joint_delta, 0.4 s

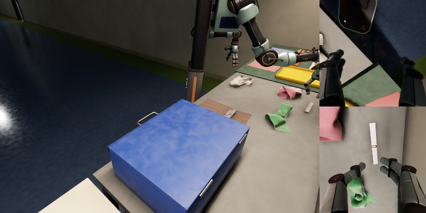R joints 29 6 72 4 -100 37, 572 -285 931, 2 -2 -100, 78 -63 3, 33, tips 0 -26 145, 12 25 146, -12 25 146. L joints -42 17 139 12 -96 -62, 197 266 918, 0 0 -100, -26 97 0, 126, tips 0 75 145, 12 -74 147, -12 -74 147. Torso joints 848. Base. Camera -196 -1380 1458, -12 84 -54, 99 14 0

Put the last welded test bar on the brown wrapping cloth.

R500501500502501500501t500500500i500499500m500499500 L501498500498499498500 B500500524
